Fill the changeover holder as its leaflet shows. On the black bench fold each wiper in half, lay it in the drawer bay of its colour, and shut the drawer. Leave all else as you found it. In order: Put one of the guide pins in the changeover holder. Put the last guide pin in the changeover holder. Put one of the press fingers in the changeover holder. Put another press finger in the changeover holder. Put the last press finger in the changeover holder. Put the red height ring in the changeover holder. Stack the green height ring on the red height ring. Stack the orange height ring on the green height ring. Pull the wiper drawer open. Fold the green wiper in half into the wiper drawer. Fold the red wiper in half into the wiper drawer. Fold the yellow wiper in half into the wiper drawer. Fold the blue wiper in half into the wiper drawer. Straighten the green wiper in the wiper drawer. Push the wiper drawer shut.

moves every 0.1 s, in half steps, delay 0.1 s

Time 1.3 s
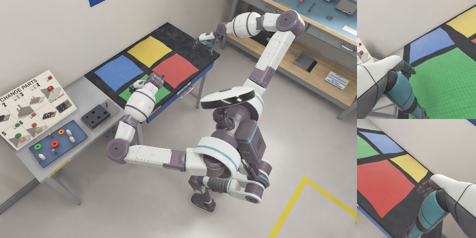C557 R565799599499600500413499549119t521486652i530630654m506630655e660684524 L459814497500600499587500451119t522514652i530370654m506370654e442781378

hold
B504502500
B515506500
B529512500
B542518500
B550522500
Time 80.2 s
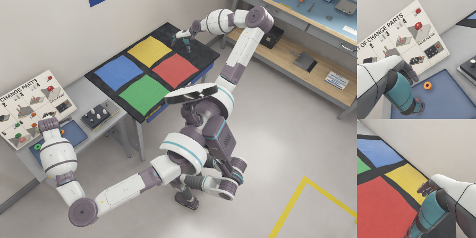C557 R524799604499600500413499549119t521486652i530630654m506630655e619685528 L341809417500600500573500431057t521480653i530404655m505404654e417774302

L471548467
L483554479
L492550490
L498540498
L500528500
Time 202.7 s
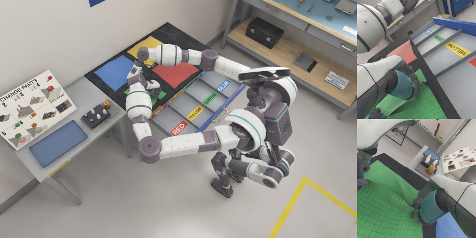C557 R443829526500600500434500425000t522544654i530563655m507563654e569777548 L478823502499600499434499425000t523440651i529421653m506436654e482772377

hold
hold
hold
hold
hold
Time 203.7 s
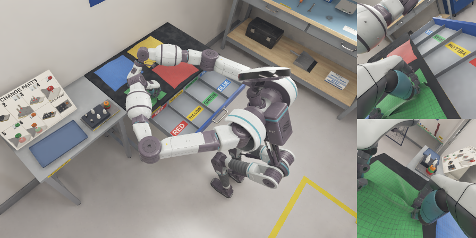C557 R443829526500600500434500425000t522544654i530563655m507563654e569777548 L478823502499600499434499425000t523440651i530421653m506436654e482772377

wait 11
R500500502 L500496500
R500494502 L500492500
R500488502 L498486498
R502480502 L498480498
R502474502 L498474498
R502470502e500472504 L500470500
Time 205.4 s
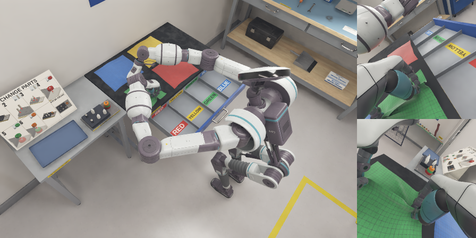C557 R443826526500600500434500425000t521544654i530563655m507563654e569776548 L477820502499600499434499425000t523440651i530421653m506436654e482771377

R502470502e500464504 L498468498
R502468502 L498468498
R502468502 L498470498500500498500
R502472504 L500472498
R502470504 L498470498
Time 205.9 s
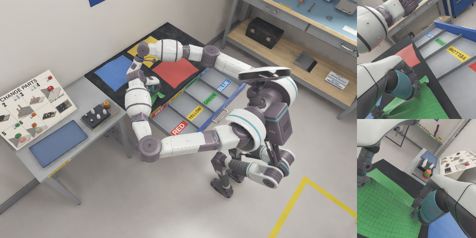C557 R444818527500600500434500425000t521544654i530563655m507563654e570769549 L477812501499600500434499425000t523440651i530421653m506436654e482768377

R502468504 L498468498
R504468502 L498468500e500484500
R504470502 L500470498
R502474504 L500474498
R500476504 L498478498
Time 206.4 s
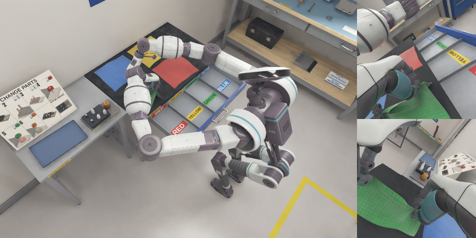C557 R445811528500600500434500425000t521544654i530563655m507563654e570766550 L477804501500600500434499425000t524440651i530421653m506436654e481765377

R500484502 L498484500
R500490500 L500488500t501478489
R500496500
R500498500
hold
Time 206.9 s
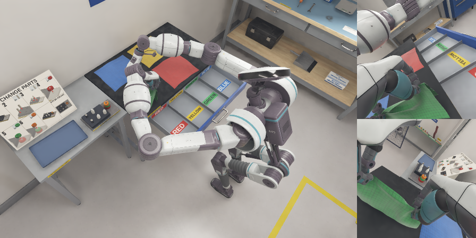C557 R445806528500600500434500425000t521544654i530563655m507563654e570764550 L476800501500600500434500425000t524440651i530421653m506436654e481764378

hold
hold
L500500500502500500500
hold
hold
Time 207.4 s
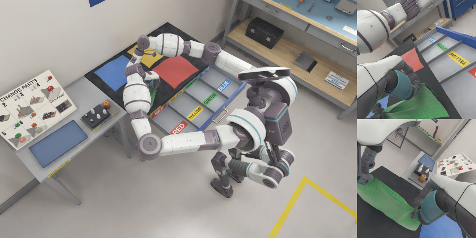C557 R445806528500600500434500425000t521544654i530563655m507563654e570764550 L476800501500600500434500425000t524440651i530421653m506436654e481764378

hold
hold
hold
hold
hold
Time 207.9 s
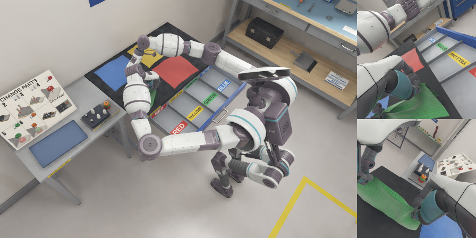C557 R445806528500600500434500425000t521544654i530563655m507563654e570764550 L476800501500600500434500425000t524440651i530421653m506436654e481764377

hold
hold
hold
hold
hold
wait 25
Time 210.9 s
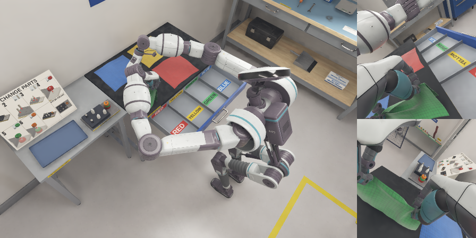C557 R445806528500600500434500425000t521544654i530563655m507563654e570764550 L476800501500600500434500425000t524440651i530421653m506436654e482764377

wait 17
R504502504 L504502502
R506502506e506494508 L506504506
R510504510 L511506513
R511506513 L515508517
R515512517 L519510521
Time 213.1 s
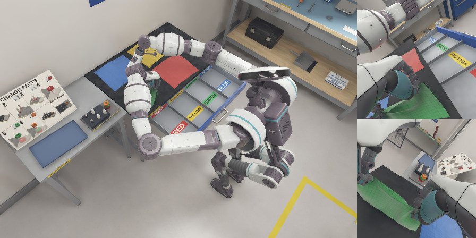C557 R446807529500600500434501425000t521544654i530563655m507563654e571763551 L478801502500600500434500425000t524440651i530421653m506436654e481764378

R515510519 L519512523
R517510521 L519514523
R517510519 L519516523e497500514
R517512519 L521516523e497500514
R515514519 L521516523e497502514
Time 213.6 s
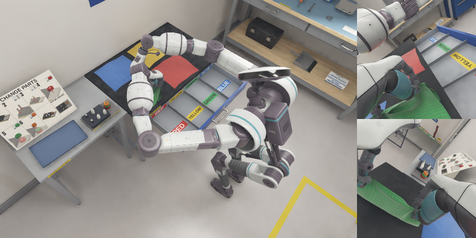C557 R451810534500600500434500425000t521544654i530563655m507563654e576765557 L483805508500600500434500425000t524440651i530421653m506436653e481766382

R515516519 L519518523e497506514
R515516521 L517520523e497506516
R515516517 L517520521e497508516
R515516517 L519520521e497508516
R515518517 L517522519502500498500e500508510
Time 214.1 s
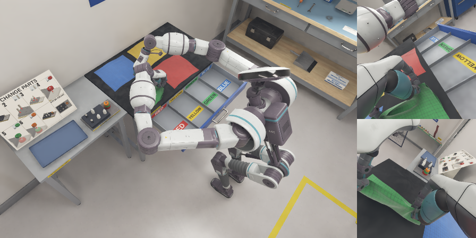C557 R455814539500600500434500425000t521544654i530563655m507563654e580768562 L488810514500600500434500425000t524440651i530421653m506436653e480767387

R515518517 L517524519
R513518517 L515524519
R513522517 L517526519
R511520515 L515526519
R511520513 L513528517
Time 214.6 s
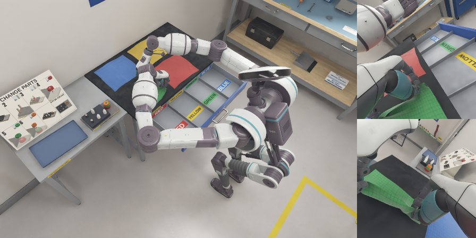C557 R458819543500600500434500425000t521544654i530563655m507563654e584771566 L492816519501600501434501425000t524440651i530421653m506437653e479769391

R511522513 L513528515
R511522513 L513526513
R510520510e510506510 L511526513
R508518508e508504508 L510524510e498502508
R506514506 L506518506e500500506
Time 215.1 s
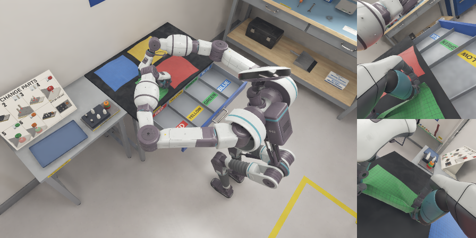C557 R461824546500600500434500425000t521544654i530563655m507563654e587774569 L496823523500600501434501425000t524440651i530421653m506437653e479772394

R504510504 L504508504
R502504502 L502506502
hold
R500500502 L500500500
hold
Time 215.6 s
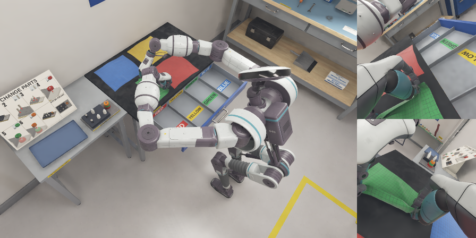C557 R462826547500600500434500425000t521544654i530563655m507563654e588775570 L496826524500600501434501425000t524440651i530421653m506437653e479773395

hold
hold
hold
L500498500
hold
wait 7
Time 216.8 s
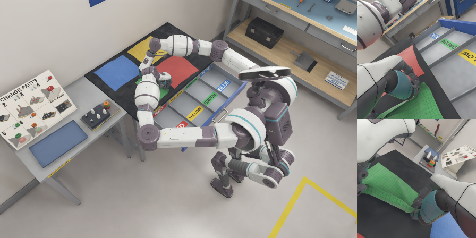C557 R462826547500600500434500425000t521544654i530563655m507563654e588775570 L496825524500600501434501425000t524440651i530421653m506437653e479773395

hold
hold
hold
hold
hold
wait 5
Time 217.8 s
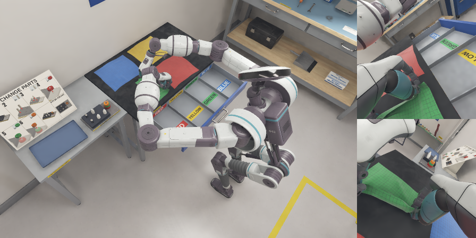C557 R462826547500600500434500425000t521544654i530563655m507563654e588775570 L496825524500600501434501425000t524440651i530421653m506437653e479773395

hold
hold
hold
hold
hold
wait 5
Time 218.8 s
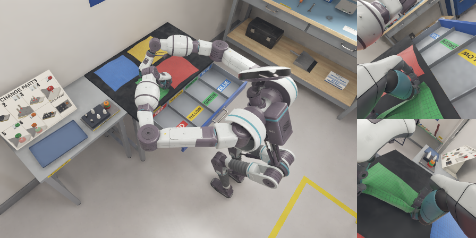C557 R462826547500600500434500425000t521544654i530563655m507563654e588775570 L496825524500600501434501425000t524440651i530421653m506437653e479773395

hold
hold
hold
hold
hold
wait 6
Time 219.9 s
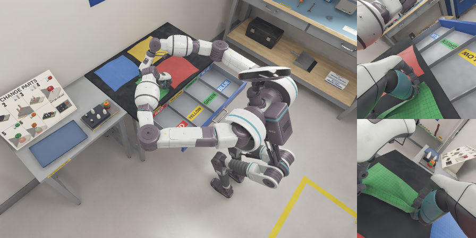C557 R462826547500600500434500425000t521544654i530563655m507563654e588775570 L496825524500600501434501425000t524440651i530421653m506437653e479773395

hold
hold
hold
hold
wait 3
R500494500 L500492498
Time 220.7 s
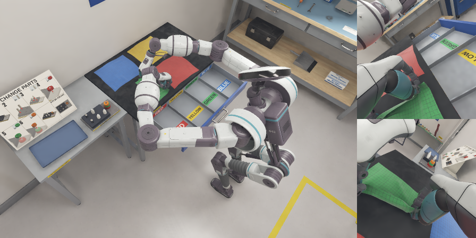C557 R462826547500600500434500425000t521544654i530563655m507563654e588775570 L496825524500600501434501425000t524440651i530421653m506437653e479773395

R500484500 L498484498
R500472498 L496472496
R500464498 L496464494
R498456498 L494454492
R498450498 L494450492498500500500e500474496
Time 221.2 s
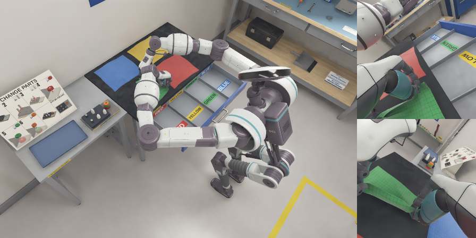C557 R462821547500600500434500425000t521544654i530563655m507563654e588773570 L496820523500600501434501425000t524440651i530421653m506437653e479771394

R498446498 L494446492e500470496
R500448498 L494444494
R502452498498500500500 L494444494
R506456498e504474504 L494446494
R516464501 L496448494
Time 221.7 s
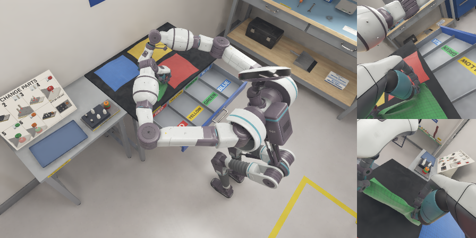C557 R462808547500600500434500425000t521544654i530563655m507563654e587766569 L494806521500600501434501425000t524440651i530421653m506437653e479765393

R522468501 L500450494498500502500e500476502
R530476503 L508456496e502472498
R538484504 L516464499
R544488508 L524472501
R550502506 L534484502
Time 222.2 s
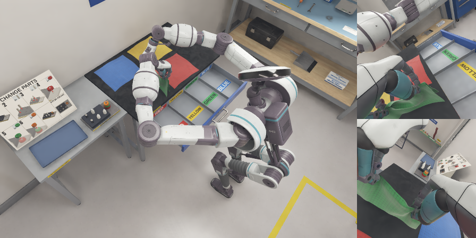C557 R468800547500600500434500425000t521544654i530562655m507563654e593761574 L495794520499600500434500425000t524440651i530421653m506437653e479759393

R550500510 L542488506
R552498510 L550494508
R554498508e551500534 L554498508
R554498506e551498532 L556498508e500492508
R552498506e549500528 L556500508500500498500e500488508
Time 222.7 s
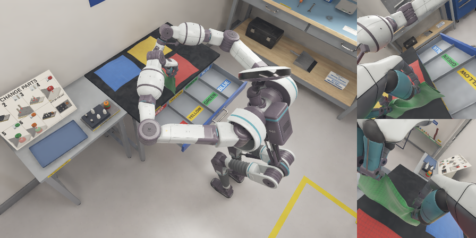C557 R481800549500600500434500425000t521544654i530562655m507563654e606763584 L506791521499600500434499425000t524440651i530421653m506437653e479758395

R552498508e547500526 L556496508
R552500508 L556500508
R552502508 L556500508
R552498508 L554500508
R554500508 L554500508e501488518
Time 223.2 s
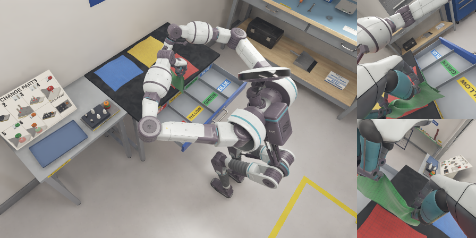C557 R495800551500600500434500425000t521544654i530562655m507563654e619763591 L521791523500600499434499425000t524440651i530421653m506437653e479756398

R552498508 L556498508
R552498508 L556498508
R552500508 L556500508
R552500508e551498516 L556500508
R552500506e549496514 L556500508
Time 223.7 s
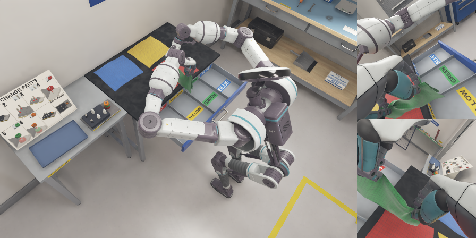C557 R509799553500600500434500425000t521544654i530562655m507563654e632765596 L535791525500600499434499424000t524440651i530421653m506437653e480754404

R554500506e551498514 L556500506
R554504506 L556500506e503488526
R552504506 L556502506e503484524
R550504504 L554500506
R552506504 L556504504
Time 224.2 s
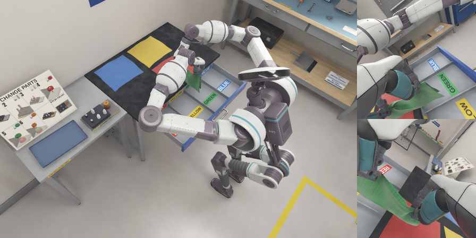C557 R522800555500600500434500425000t521544654i530562655m507563654e646764600 L550791527500600500434499425000t524440651i530421653m506437653e480750410

R552506504 L556508504
R552506504 L556508504
R552508502 L556508504
R552508502 L554508504e507484530
R552508504 L556508502
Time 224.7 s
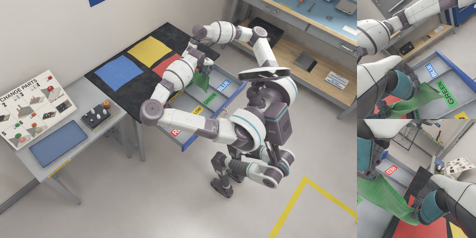C557 R536802556500600500434500425000t521544654i530562655m507563654e659766602 L564792528500600499434499424000t524440651i530421653m506437653e482748419

R552508504 L556506502
R552508504 L556508502
R552506504e554500500 L556508504
R552506504e554496498 L556508504e512484539
R552508502 L556506502
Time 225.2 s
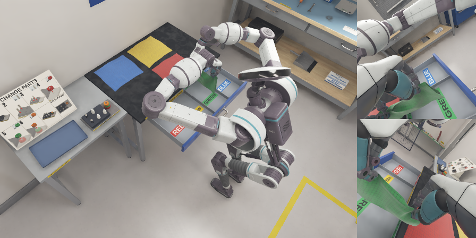C557 R550804557500600500434500425000t521544654i530562655m507563654e673767602 L579794529500600500434499425000t524440651i530421653m506437653e484744428

R552508502 L556504502
R552508504 L556508504
R552506504 L554508504
R550508502 L556508502
R546512502 L552510502e520486543
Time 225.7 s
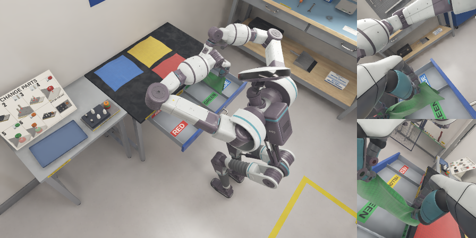C557 R563805558500600500434500425000t521544654i530562655m507563654e687768600 L593796530500600499435499424000t524440651i530421653m506437653e488740440

R542518504 L546516502e514488535
R530528503 L534526504
R518536501 L522536503
R506540500 L510540500
R500538500e506504498 L502540498
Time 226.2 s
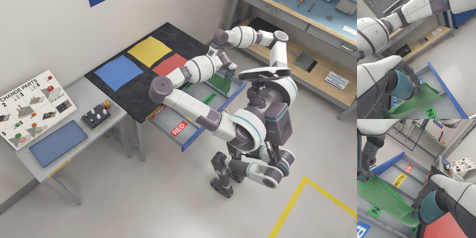C557 R573811558500600499434500425000t521544654i530562655m507563654e697771598 L604802531499600500434499425000t524440651i530421653m506437653e492740449

R498530500 L500532498
R500520500 L500520500
R500510500 L500512500
L500504500
R500500500
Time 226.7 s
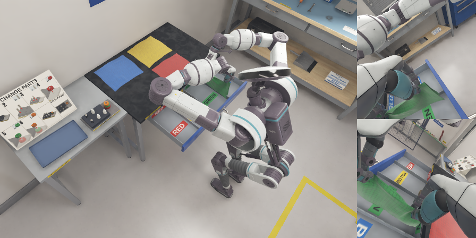C557 R573818558500600499434500425000t521544654i530562655m507563654e698772598 L604809531500600500434500425000t524440651i530421653m506437653e491744450

hold
hold
hold
hold
hold
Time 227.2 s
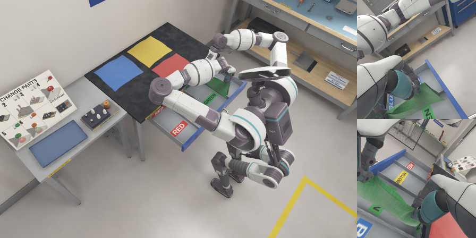C557 R573818558500600499434500425000t522544654i530562655m507563654e698772598 L604809531500600500434500425000t524440651i530421653m506437653e491744450

hold
hold
hold
hold
hold
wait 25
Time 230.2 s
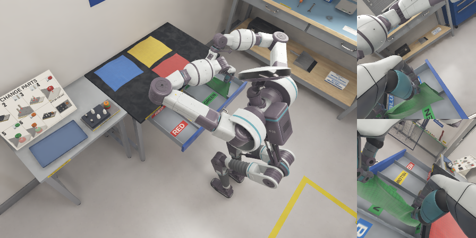C557 R573818558500600499434500425000t522544654i530562655m507563654e698772598 L604809531500600500434500425000t524440651i530421653m506437653e491744450

hold
hold
hold
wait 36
R500504502 L500504500
R500508502 L500508502
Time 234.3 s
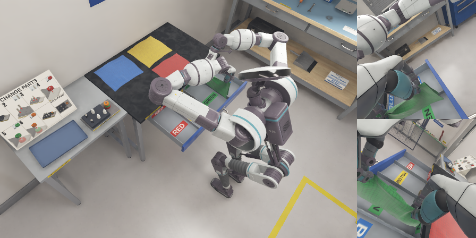C557 R573818558500600499434500425000t522544654i530562655m507563654e698772598 L604809531500600500434500425000t524440651i530421654m506437653e491744450

R498512502 L498516502
R498516502 L498520502
R498520502 L498526504502500498500e500512502
R500524502502500500500e502506500 L498528504e498514502
R500526504 L494528500
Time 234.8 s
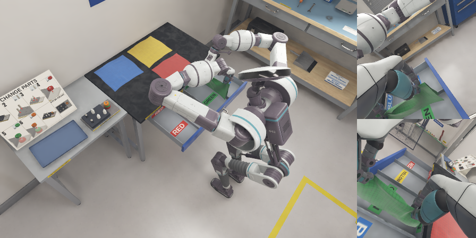C557 R573822559500600499434500425000t521544654i530562655m507563654e698773598 L604814532500600500434500425000t524440651i530421654m506437653e491746451

R498522504 L490524494
R496524498 L487522487
R492520496 L483518483
R490516492 L481516479
R489514487 L483516477
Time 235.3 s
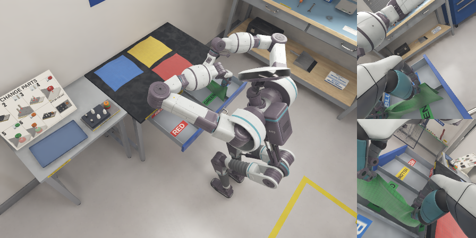C557 R572828559500600500434500425000t521544654i530562655m507563654e697775598 L601820530500600501434501425000t524440651i530421654m506437653e489751448

R487512485 L483516479
R487514485 L483518481
R487514485 L483518481
R487516483 L483518481e493502476
R487516485 L485520481e493506478
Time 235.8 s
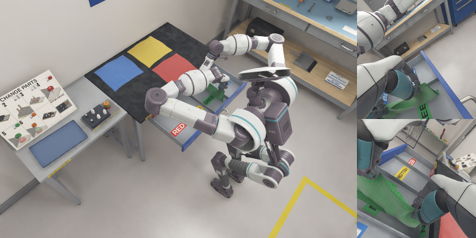C557 R569831555500600500434500425000t522544654i530563655m507563654e693777599 L597824524501600501434501425000t524440651i530421654m506437653e485755440

R489516485 L485522481
R489516487e484504501 L485524481
R487516487e484502501 L485522483
R489518487e484504501 L485522483
R491520488e486508501 L487524483
